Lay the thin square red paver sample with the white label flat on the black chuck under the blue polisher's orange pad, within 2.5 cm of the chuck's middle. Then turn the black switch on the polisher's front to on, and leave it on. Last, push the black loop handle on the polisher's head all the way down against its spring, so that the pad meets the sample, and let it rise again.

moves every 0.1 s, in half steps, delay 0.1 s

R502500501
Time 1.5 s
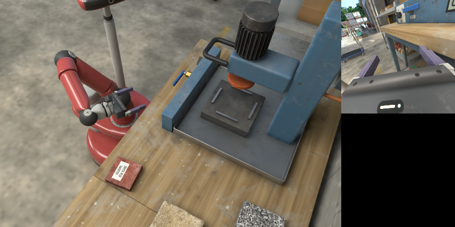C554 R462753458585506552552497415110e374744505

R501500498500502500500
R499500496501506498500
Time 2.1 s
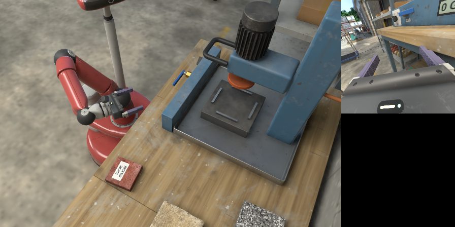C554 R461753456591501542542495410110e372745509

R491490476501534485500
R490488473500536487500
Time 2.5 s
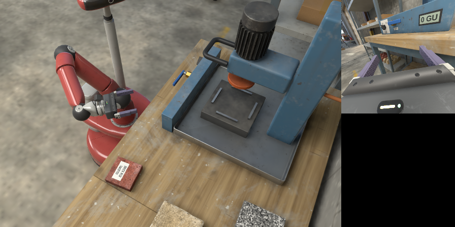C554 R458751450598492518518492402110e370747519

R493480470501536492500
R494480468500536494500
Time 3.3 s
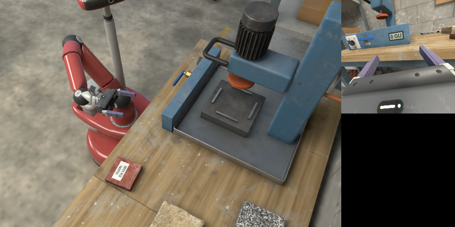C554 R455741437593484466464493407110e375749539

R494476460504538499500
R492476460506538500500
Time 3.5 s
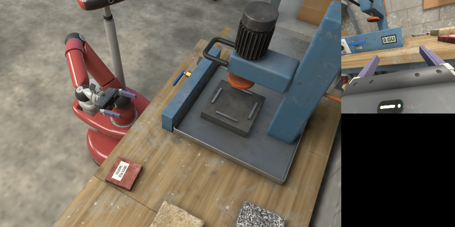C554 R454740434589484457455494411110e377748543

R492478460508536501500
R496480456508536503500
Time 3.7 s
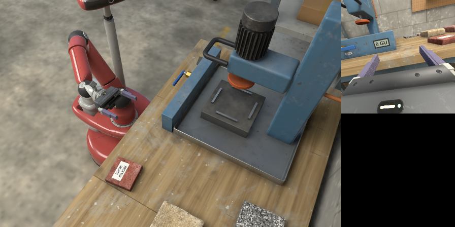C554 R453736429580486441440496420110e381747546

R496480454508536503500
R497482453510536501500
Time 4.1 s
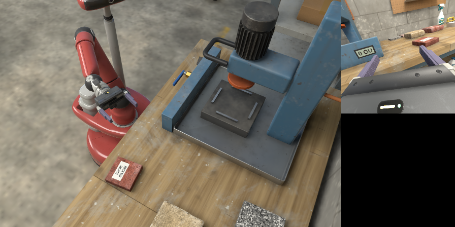C554 R452733420564491424423500436110e390743548

R501490448513534500500
R504490444515534501500
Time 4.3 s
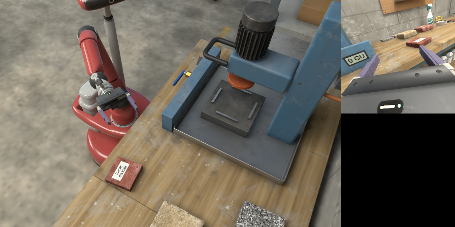C554 R452731414551495414414503449110e394741547

R506490443515534501500
R504490442515534499500
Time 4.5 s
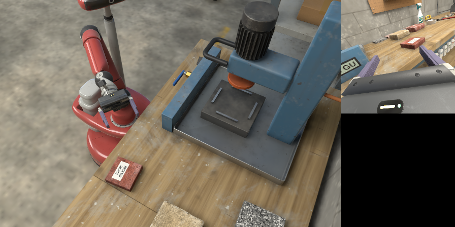C554 R452730408540501408409505460110e399738544

R505492441515536499500e553470454
R508490439513534498500e561470451
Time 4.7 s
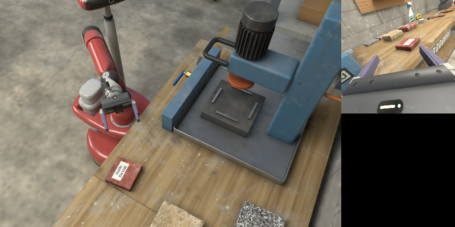C554 R453729402528506404404508472110e402735539

R509492440513534498500
R509492440513534498500
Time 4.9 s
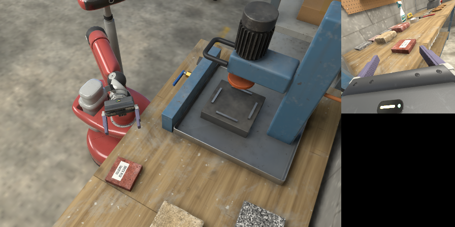C554 R454728395516511402402509485110e409732534

R509494440515534499500
R509496440517534499500
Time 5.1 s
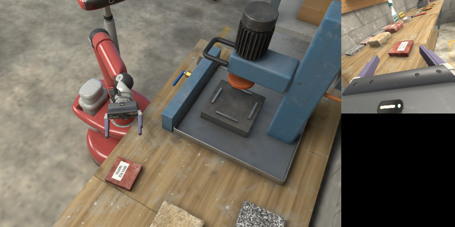C554 R455728389503516401401510499110e414729527

R513498443517532499500
R511500447519532500500
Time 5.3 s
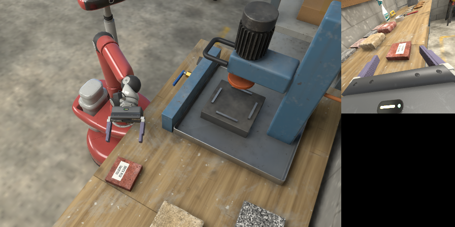C554 R456727383491523403401510511110e420727518

R510504451523530501500
R509510454525526502500
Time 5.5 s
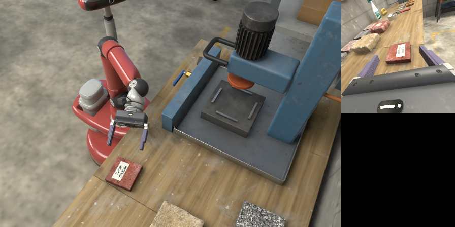C554 R457727377480530407403509524110e427727509

R509514461525520502500
R506512468525514502500
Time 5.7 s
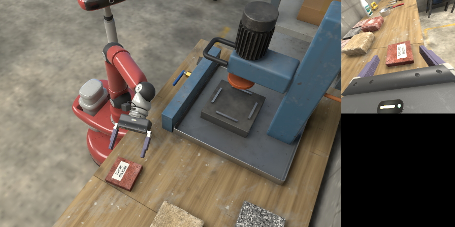C554 R458729372472539412406506533110e434727500

R505510478521508501500
R504506489515504501500
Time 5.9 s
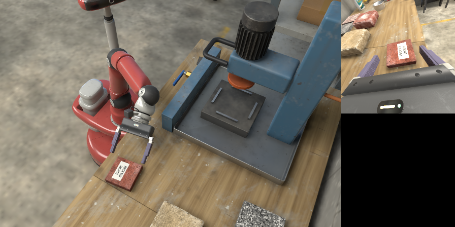C554 R459730369468546417407502537110e439729493

R501502496506502500500
hold
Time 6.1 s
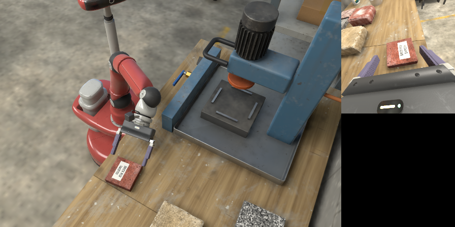C554 R460731368467550420408500538110e442730489

hold
hold
hold
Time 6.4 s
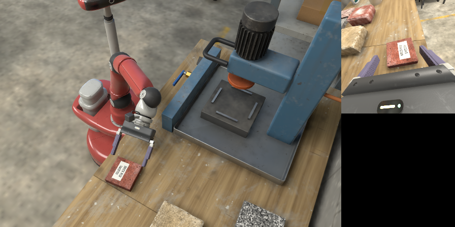C554 R460731368467550420408500539110e442730488

hold
R497496501
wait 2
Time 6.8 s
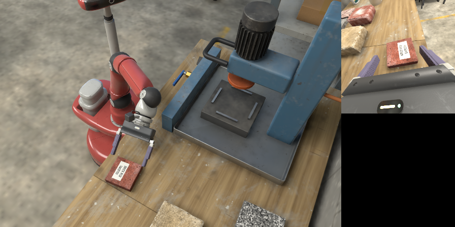C554 R460731368467550420408500539110e442730488

R497500501
R494504498
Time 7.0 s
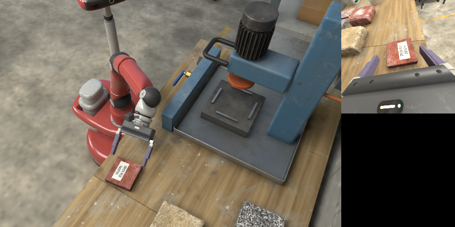C554 R460731368467550420408500539110e442730488

R492510493
R489522488
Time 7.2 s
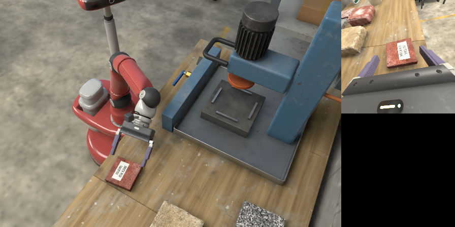C554 R459732368467550420408500539110e442730488

R487534481
R486538479
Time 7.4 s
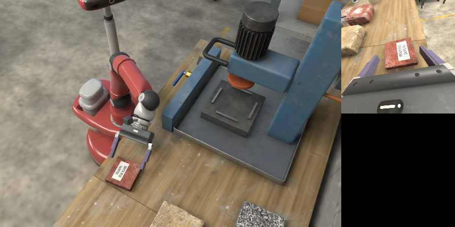C554 R458735366467550420408500539110e441730488

R488536479
R491526484
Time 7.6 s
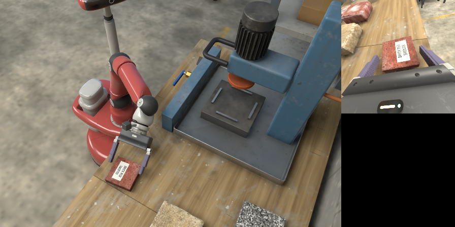C554 R457739363467550420408500539110e441731487

R494516492
R497506497
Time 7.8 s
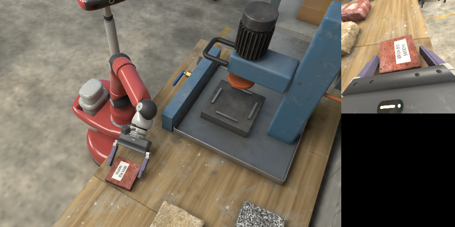C554 R456742362467550420408500539110e441731487

R498500499
hold
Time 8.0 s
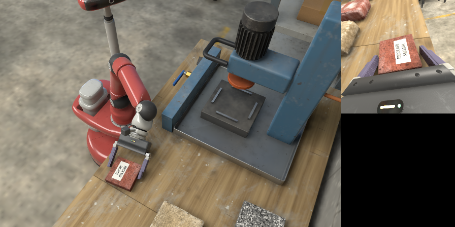C554 R456742361466550420408500539110e441731487

R499498502500500500460
R499498502500500500460
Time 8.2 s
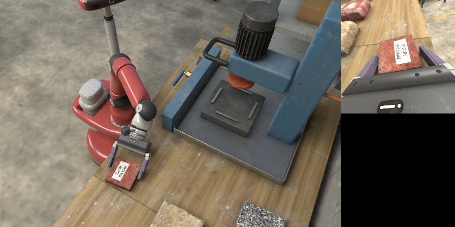C554 R456742361467550420408500539110e441731487

R499498502500500500460
R497498501500500500490
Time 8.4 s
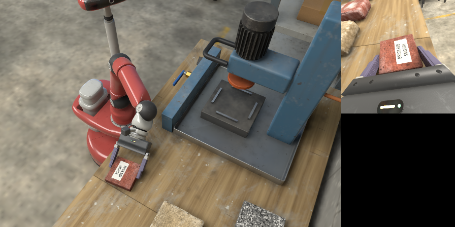C554 R456742361467550420408500539100e441731487

R497498501500500500490
R497498501500500500490
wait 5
R499488502
R503476503500498500500
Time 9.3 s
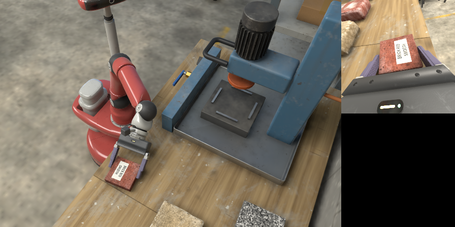C554 R456742361467550420408500539100e441731487

R520460509500492500500
R541450516498486499500
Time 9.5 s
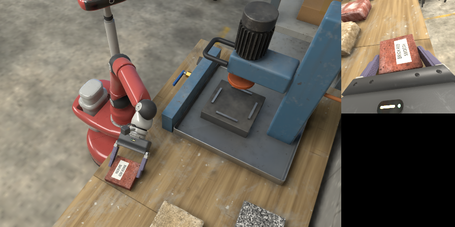C554 R456740361467551420407500538100e442731486

R563440525497480501500
R578434532497476501500
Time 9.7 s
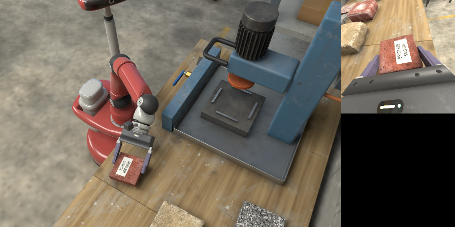C554 R462734363472551418405500532100e442731486

R587434535498474499500
R591438537498474499500
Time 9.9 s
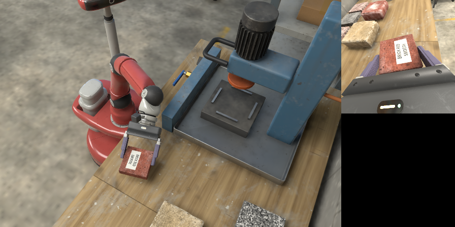C554 R471728367480551416403500523100e443731486

R593444537498474499500
R596448540498472499500
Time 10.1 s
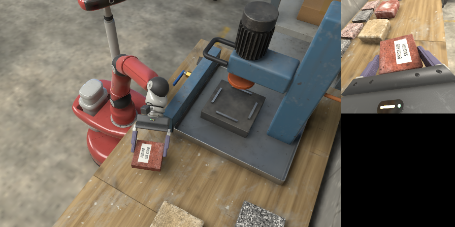C554 R478723369486551415401500516100e445732486

R601462540498470499500
R604476541498470499500
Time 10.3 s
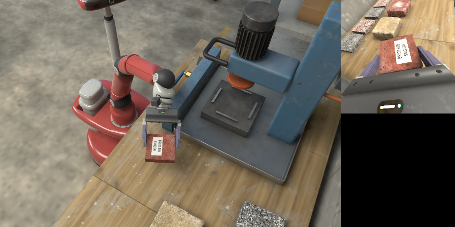C554 R492717374498551414400500503100e447732485

R606492542498468499500
R604508543498466499500
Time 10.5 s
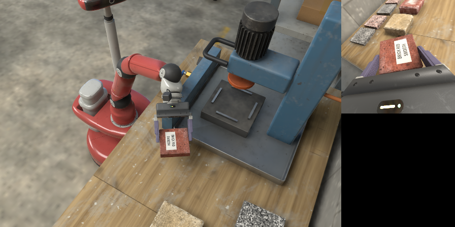C554 R500715378505550414400500494100e450733484

R599518550498466499500
R593522556500466500500
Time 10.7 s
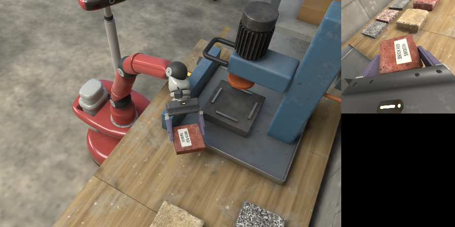C554 R515717383518550415402500479100e451733485

R582518559500470500500
R566512556498476499500
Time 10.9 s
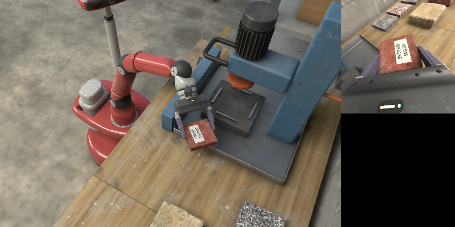C554 R525720389529551419406500466100e451733487

R542504544498484499500
R525502527500490500500
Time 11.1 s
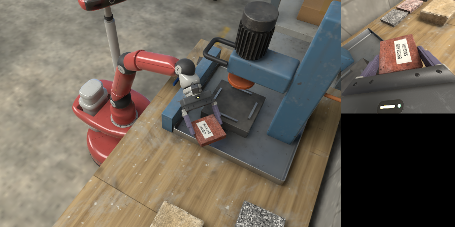C554 R532721395535550421409499459100e450732489

R509498511
hold
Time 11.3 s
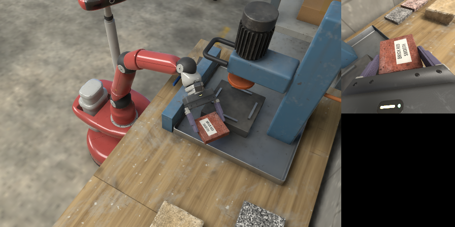C554 R534722397537551422410499457100e450732490

R497496501499500497500
hold
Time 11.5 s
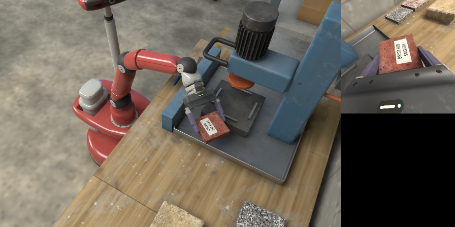C554 R534722397537551422410500457100e450732490

hold
hold
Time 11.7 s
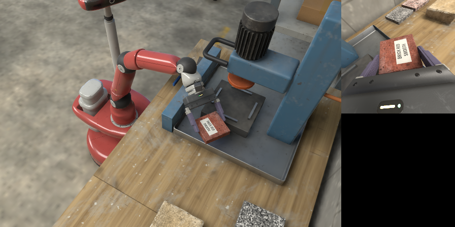C554 R534722397538550422410500456100e450732490

hold
R496496499
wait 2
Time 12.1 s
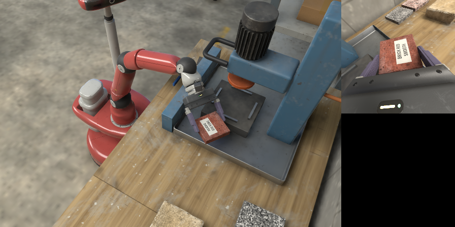C554 R534722397538550422410500457100e450732490

hold
R501494509498498499500
R510492520498494499500
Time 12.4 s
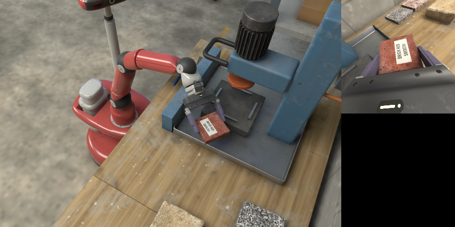C554 R534722397538550422410500457100e450732490

R523490537498490499500
R535490552500486500500
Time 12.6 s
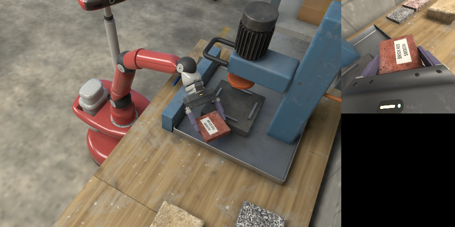C554 R535722399539550423411500455100e449731491

R547494568500484500500
R553498576498482499500
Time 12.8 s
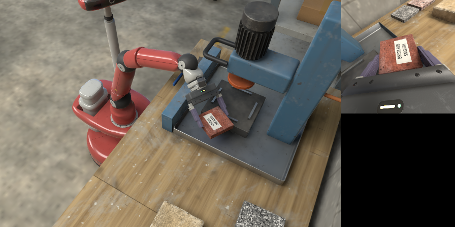C554 R538721402542550424412500452100e449731492

R552500578498484499500
R551500576501486498500
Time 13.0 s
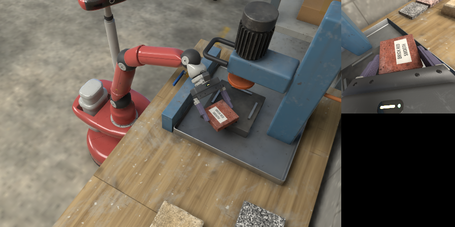C554 R545721412547550427417499445100e449731494

R552496572501486498500
R550498565500486500500
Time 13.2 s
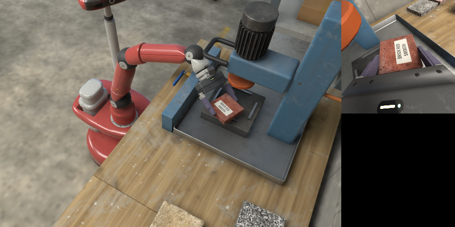C554 R551721420551550430419500441100e450731496

R542508552498488499500
R530522535499492497500
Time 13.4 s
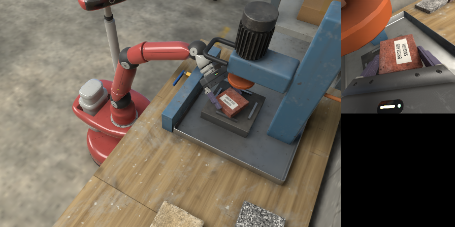C554 R556722428555550433423500437100e452731496

R517526518
R508522509500498500500
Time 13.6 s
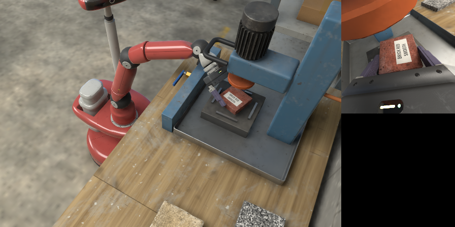C554 R560724432557550435425500434100e452731497

R499518502500498500500
R498514499
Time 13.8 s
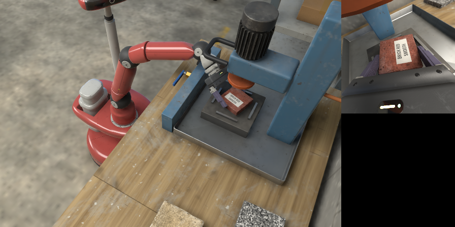C554 R562727433557550435425500434100e451731497

R496506499
hold
